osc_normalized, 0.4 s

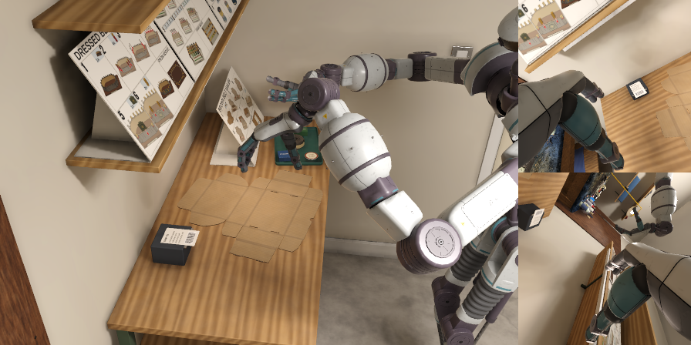R 755 -286 1280, 98 9 16, -9 100 3, 119, tips 21 -14 152, 30 130 154, 6 130 154. L 738 239 1309, 0 0 -100, -100 0 0, 119, tips 22 14 152, 30 -130 154, 6 -130 154. Base. Camera 699 1495 2149, 5 -82 -57, -100 -5 0

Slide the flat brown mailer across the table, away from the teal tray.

[0.056, -0.323, -0.623, 0.868, 0.811, -0.316, -1.00, 0.000, 0.000, 0.000, 0.000, 0.000, 0.000, 0.000, 0.000, 0.000, 0.000, 0.000, 0.000, 0.000, 0.000, 0.000, -1.00, 0.000, 0.000, 0.000, 0.000, 0.000, 0.000, 0.000, 0.000, 0.000, 0.000, 0.000, 0.000]
